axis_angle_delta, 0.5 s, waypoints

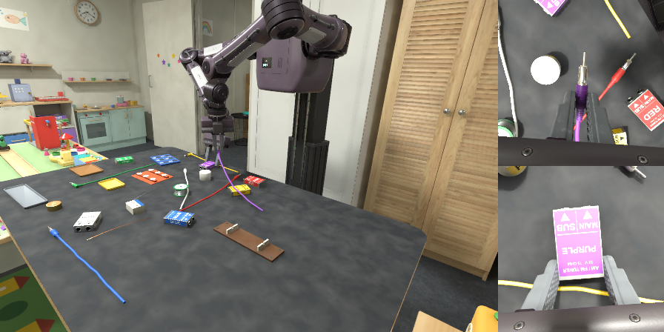R 337 -131 19, 31 14 -94, 39 -92 0, 44. L 390 19 122, -9 -9 -99, -88 48 4, 11. Base. Camera 863 862 402, -56 -76 -33, -81 58 3

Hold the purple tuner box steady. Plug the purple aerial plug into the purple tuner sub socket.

right position: 0.1 0.0 0.0; gripper: 3.4
left position: 6.7 -7.2 -7.4; rotation: -0.13 0.08 -0.99 31.7; gripper: 0.0
base: 0.0 0.0 0.0
